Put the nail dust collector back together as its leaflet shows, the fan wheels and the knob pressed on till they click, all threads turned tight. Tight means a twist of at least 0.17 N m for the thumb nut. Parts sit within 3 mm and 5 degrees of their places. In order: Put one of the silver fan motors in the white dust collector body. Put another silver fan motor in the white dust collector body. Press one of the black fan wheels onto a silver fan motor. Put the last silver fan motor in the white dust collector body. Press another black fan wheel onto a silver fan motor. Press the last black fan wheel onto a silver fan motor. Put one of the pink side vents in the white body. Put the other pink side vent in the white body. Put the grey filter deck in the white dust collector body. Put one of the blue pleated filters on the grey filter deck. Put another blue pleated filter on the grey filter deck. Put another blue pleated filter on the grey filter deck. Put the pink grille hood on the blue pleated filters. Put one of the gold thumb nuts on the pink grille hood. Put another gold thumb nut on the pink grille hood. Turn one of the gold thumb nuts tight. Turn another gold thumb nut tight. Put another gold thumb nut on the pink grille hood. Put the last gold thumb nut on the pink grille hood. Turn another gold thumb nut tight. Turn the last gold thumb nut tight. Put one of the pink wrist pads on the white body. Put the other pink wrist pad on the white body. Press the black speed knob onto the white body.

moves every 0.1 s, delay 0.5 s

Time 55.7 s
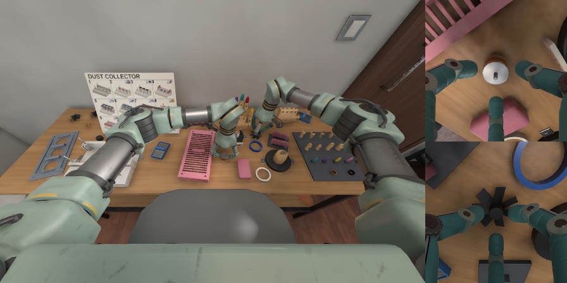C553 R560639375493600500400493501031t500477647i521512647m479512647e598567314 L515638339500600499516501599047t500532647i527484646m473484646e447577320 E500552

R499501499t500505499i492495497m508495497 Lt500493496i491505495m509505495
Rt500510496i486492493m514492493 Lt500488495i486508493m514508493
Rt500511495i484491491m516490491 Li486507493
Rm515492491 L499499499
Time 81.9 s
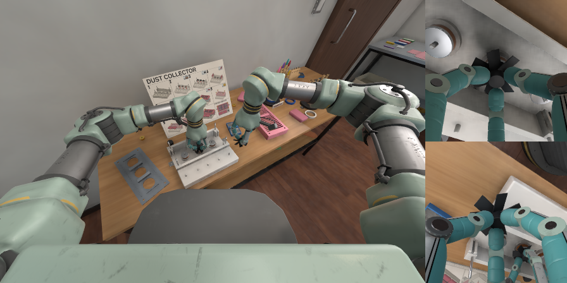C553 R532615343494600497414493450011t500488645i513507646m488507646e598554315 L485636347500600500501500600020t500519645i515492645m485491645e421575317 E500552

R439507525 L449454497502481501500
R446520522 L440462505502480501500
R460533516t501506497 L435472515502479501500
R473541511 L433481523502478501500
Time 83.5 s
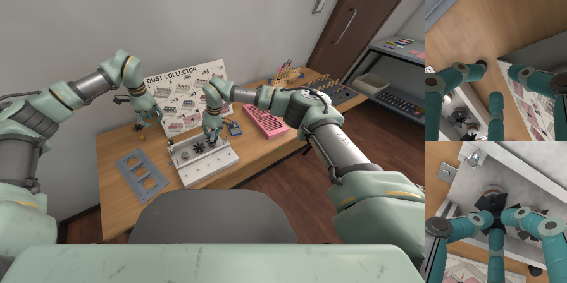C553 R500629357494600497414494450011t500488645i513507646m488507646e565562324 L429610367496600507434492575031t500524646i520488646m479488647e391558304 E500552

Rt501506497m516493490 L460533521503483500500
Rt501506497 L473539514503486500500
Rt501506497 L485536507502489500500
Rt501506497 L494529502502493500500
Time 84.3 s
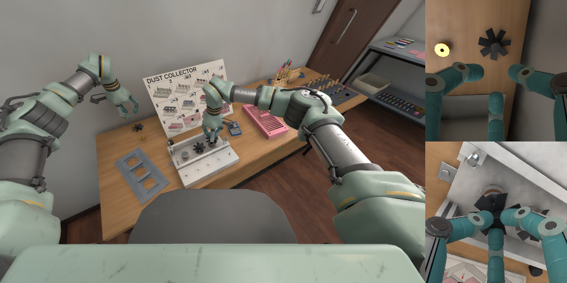C553 R501629357494600497414493450011t500488645i513507646m488507645e565562324 L396620385494599511410490542031t500524646i520488646m479488647e397563307 E500552

Rt501506497
Rt501506497
Rt501506497
Rt501506497
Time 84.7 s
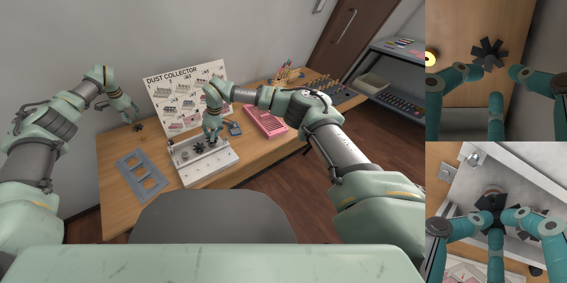C553 R501629357494600497414493450011t500488645i513507646m488507645e565562324 L395627385493599512408489538031t500524646i520488646m479488647e398565307 E500552

Rt501507497m516494491 L502497498
Rt501507497 L503497498
Rt501507497
Rt501507497
Rt501507496 L502498498500499500500
Rt501507496
Rt501507496
Rt501506497
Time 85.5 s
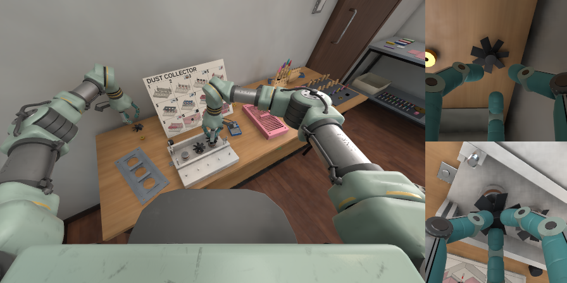C553 R501629357494600497414493450011t500488645i513507646m488507645e565562324 L395627385493599512408489538031t500524646i520488646m479488647e397565307 E500552

Rt501506497 L501501498
Rt501506497 L501507498
Rt501507497 L501515498
Rt501507497 L501524499
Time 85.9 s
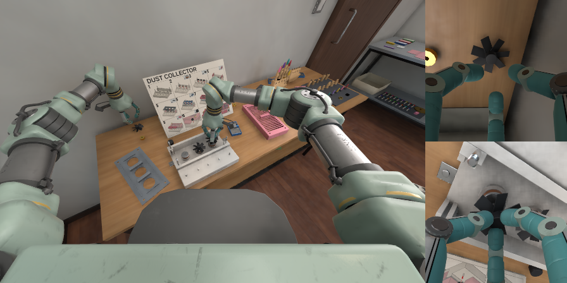C553 R501629357494600497414493450011t500488645i513507646m488507645e565562324 L395627385493599512408489537031t500524646i520488646m479488647e398565307 E500552

Rt501507497 L501530499
Rt501507496 L500532498500500501500
Rt501507496 L501527498
Rt501507496 L501521498
Rt501506497 L501513498t500492500i493504500m507504500
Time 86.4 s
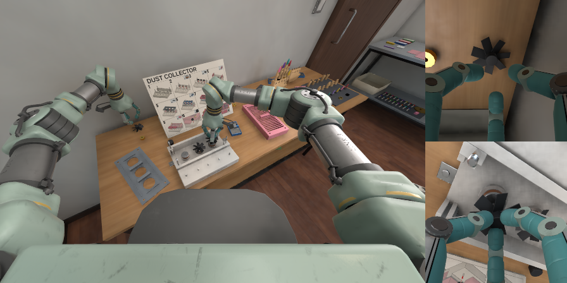C553 R501629357494600497414493450011t500488645i513507646m488507645e565562324 L395629385493599512408489537031t500524646i520488646m479488647e398567307 E500552

Rt501506497m515494491 L501508498t500498499i498502499m503502499
Rt501507497i482493490 Lt500494498i492505497m508505497
Rt501507497 Lt500496500i496503500m504503500
Rt501507497 Lt500498501i498501501m502501501
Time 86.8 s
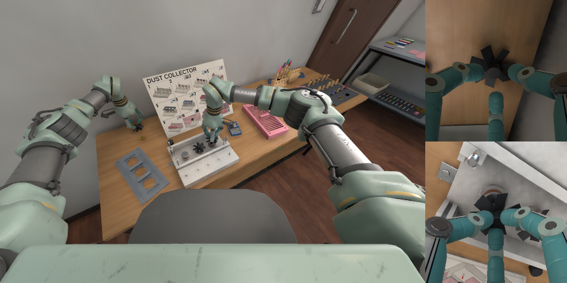C553 R501629357494600497414493450011t500488645i513507646m488507645e565562324 L395639386493599512408489537031t500524646i520488646m479488647e401572308 E500552

Rt501507496 Lt500498501i503498501m498498501
Rt502507496 Lt500499499i498501499m503501498
Rt501507496 Lt500494497i492504496m509505495
Rt501507497 Lt500489495i485508493m516509492
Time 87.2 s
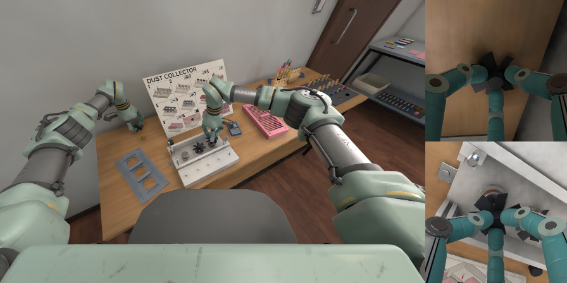C553 R500629357494600497414493450011t500488645i512507646m488507645e565562324 L395642386493599512408489537019t500518645i515492645m485492645e402573308 E500552

R502499499500500502500t502508496i481492489m518493490 Lt500488495i484509492m515509492
R504500499500500506500t502509496 Lt500489495i486508492
R505501499500500508500t502509495 L501499498i488508493
R505503499t502509495i481492488
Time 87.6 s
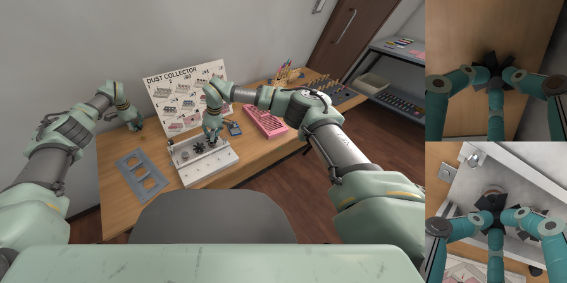C553 R500629357494600497414493450011t500488645i512507646m487507645e565562324 L395642386493599512408489537016t500516646i514492646m486492646e402573308 E500552

R503503499t502509495
R502505499t502508495m518493489
R501506499t502508496
R501506499t502508496
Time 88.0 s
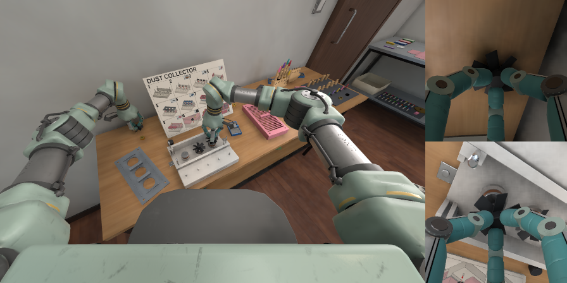C553 R501630357492600496414491450011t500488645i512507646m488507645e568564324 L395642386493599512408489537012t500515646i511493645m488493645e402573308 E500552

R501506499t502509496
R501505499t502509496
R501504499i488493493m513492493
Rt500507496i489493493m513492492
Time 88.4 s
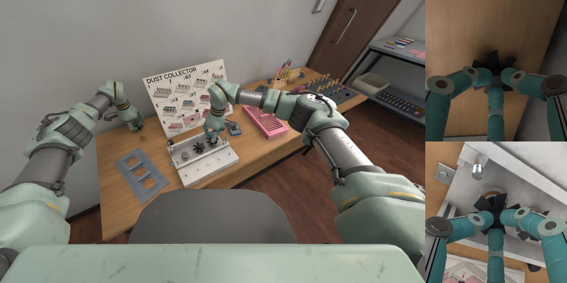C553 R501631357487599496415487450010t500488644i512506645m488507645e569566323 L395642386493599512408489537012t500515646i511493645m488493645e402573308 E500552

Rt500507496i488492492
Rm513491491
Li488509493m513510492
hold
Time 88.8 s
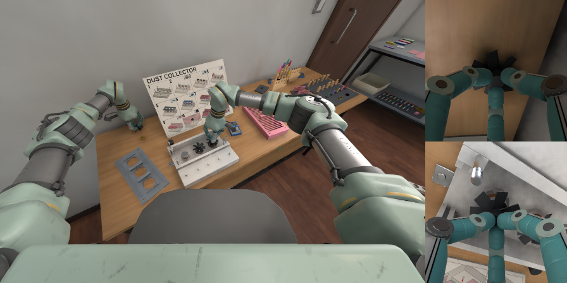C553 R501633357487599496415487450004t500491643i508506643m491506644e569567323 L395642386493599512408489537012t500515646i511493645m488493645e402573309 E500552

hold
R501504499
R501507499
R501511499
R502515499
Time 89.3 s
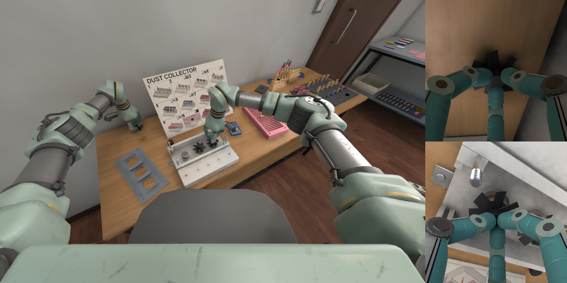C553 R501633357487599497415487450004t500491643i508506644m491507644e569567323 L395642386493599512408489537012t500515646i511494645m488493645e402573309 E500552

R502519499
R501522499
R501523499
hold
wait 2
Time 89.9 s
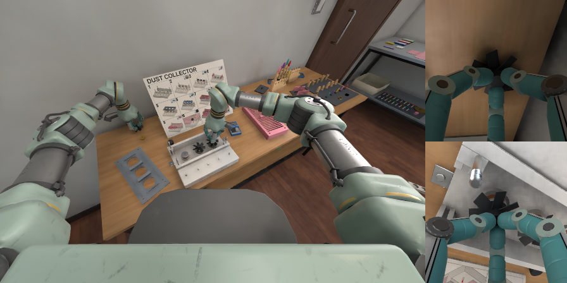C552 R501634358487599497415487450004t500491642i509506644m491507644e569568324 L395642386493599512408489537011t500515646i511494645m488493645e403573309 E500552

R501510499 Li489508493m512510492
R501500499t500501500i493494496m508493495
R501498499t500492503i503500501m497499500
Rt500486505i510504503m490503503
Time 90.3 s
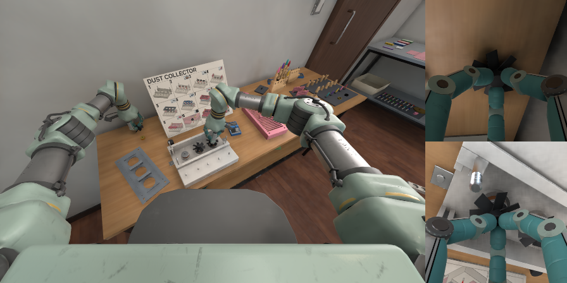C552 R501634359486599497415487450005t500492642i509507643m491508644e569568325 L395642387493599512408489537011t500515646i512495645m488493645e403574311 E500552

Rt500485505i511505503m488504503
Rt500490503i512505503m491504502
Rt500497501i506503502m496502501
Ri501501500
